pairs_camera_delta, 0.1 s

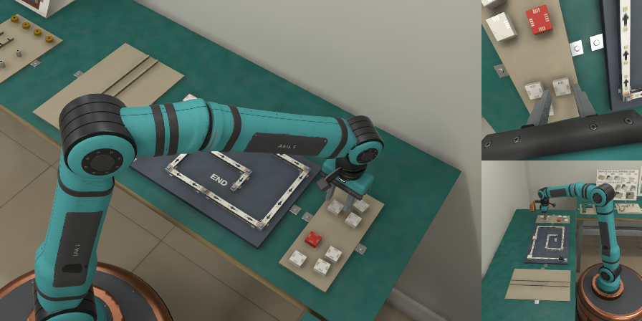R 237 97 1411, -6 62 78, -79 -51 34, 39. Camera 1179, 7 -63 -78

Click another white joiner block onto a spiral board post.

position x=-1 y=+6 z=+8 rotation rx=+0.0 ry=+0.1 rz=+0.2
